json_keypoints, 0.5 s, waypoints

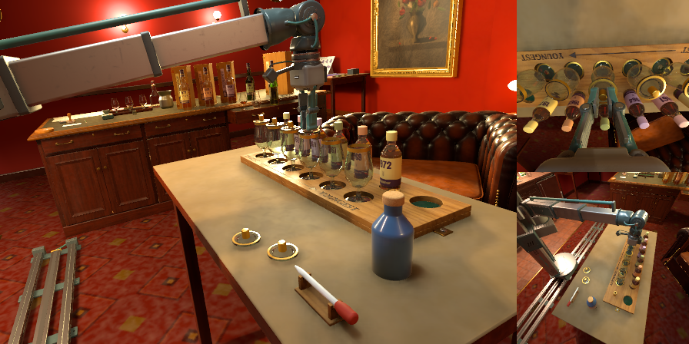R 499 -745 156, 1 1 -100, 80 60 1, 13. Base. Camera -310 -791 309, 93 21 -31, 19 -98 -9
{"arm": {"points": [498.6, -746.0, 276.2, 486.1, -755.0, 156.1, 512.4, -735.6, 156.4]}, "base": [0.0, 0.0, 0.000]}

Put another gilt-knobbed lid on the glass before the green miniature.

{"arm": {"points": [498.5, -745.8, 270.6, 491.2, -751.1, 150.5, 507.2, -739.2, 150.7]}, "base": [0.1, 0.0, 0.000]}
